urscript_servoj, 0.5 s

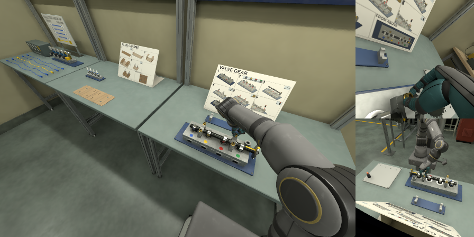R joints -15 17 19 97 -45 70 101, 479 141 108, -1 1 -100, 63 -78 -2, 2, tips 14 30 105, 13 50 105, 6 38 52. Torso joints 452. Base. Camera 10 199 596, 62 34 -71, 49 -87 0
servoj([-0.2636, 0.2921, 0.3370, 1.6863, -0.7772, 1.2272, 1.7670])
rq_move(249)
set_thumb([0.014, 0.030, 0.105])
set_index([0.013, 0.050, 0.105])
set_middle([0.006, 0.038, 0.052])
set_torso([0.452])
set_base([0.000, 0.000, 0.0000])

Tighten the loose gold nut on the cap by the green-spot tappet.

servoj([-0.2932, 0.3358, 0.3220, 1.6294, -0.7799, 1.3121, 1.8560])
rq_move(243)
set_thumb([0.015, 0.029, 0.105])
set_index([0.013, 0.051, 0.105])
